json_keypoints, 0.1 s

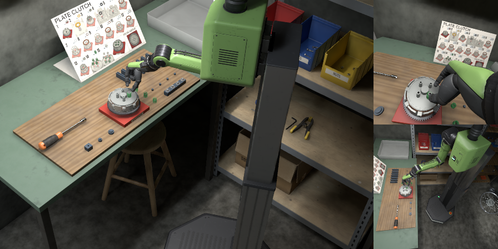R 454 -239 988, 22 27 -94, 78 -63 0, 13, tips 15 27 125, 15 66 126, 6 43 74, -10 40 66. Base. Camera -66 1304 2317, 13 -71 -69, -98 -21 4
{"arm": {"points": [427.0, -271.3, 1100.3, 441.1, -228.6, 987.9, 466.4, -249.1, 988.0], "thumb": [15.5, 27.2, 124.6], "index": [15.0, 66.1, 125.9], "middle": [6.5, 43.5, 74.1], "ring": [-9.8, 40.3, 66.2]}, "base": [0.0, 0.0, 0.000]}

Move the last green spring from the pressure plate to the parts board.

{"arm": {"points": [426.3, -270.2, 1099.0, 440.7, -226.7, 986.9, 466.0, -247.0, 987.0], "thumb": [15.4, 27.3, 124.6], "index": [14.7, 66.5, 125.8], "middle": [6.4, 43.7, 74.2], "ring": [-9.8, 40.4, 65.6]}}
